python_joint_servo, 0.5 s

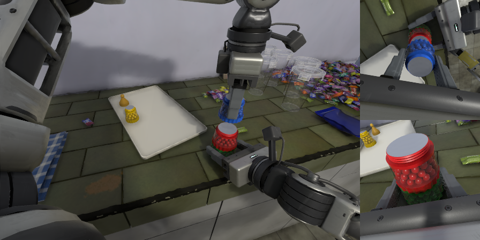R joints 67 25 -92 112 9 -32 -118, 433 128 26, 47 82 -33, 87 -50 0, 68. L joints 128 31 -113 97 122 -85 170, 431 126 159, 0 -1 -100, -93 -37 0, 49. Torso joints 240. Base. Head 34 38. Camera 111 49 356, 65 45 -61, 57 -83 0
right.servo_j([1.176, 0.432, -1.603, 1.953, 0.165, -0.556, -2.051])
right.gripper.move(0.068)
left.servo_j([2.238, 0.548, -1.978, 1.697, 2.122, -1.484, 2.961])
left.gripper.move(0.049)
torso.move(0.240)
base.move(0.000, 0.000, 0.000)
head.move(0.601, 0.658)

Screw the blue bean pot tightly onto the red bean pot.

right.servo_j([1.176, 0.431, -1.604, 1.954, 0.164, -0.558, -2.052])
right.gripper.move(0.063)
left.servo_j([2.181, 0.551, -2.005, 1.741, 2.067, -1.419, 2.991])
left.gripper.move(0.045)
head.move(0.599, 0.657)
